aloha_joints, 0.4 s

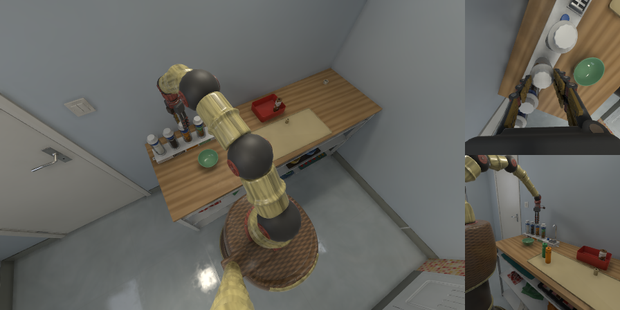R joints -8 44 23 60 0 53 -111, 764 110 228, 0 0 -100, -87 -49 0, 52. Torso joints 402. Base. Camera 39 162 1055, 41 -23 -88, -48 -88 0
[-0.147, 0.770, 0.393, 1.048, 0.000, 0.924, -1.936, 0.39, 0.402, 0.000, 0.000, 0.000]

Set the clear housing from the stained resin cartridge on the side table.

[-0.147, 0.765, 0.395, 1.052, 0.002, 0.920, -1.383, 0.39, 0.402, 0.000, 0.000, 0.000]
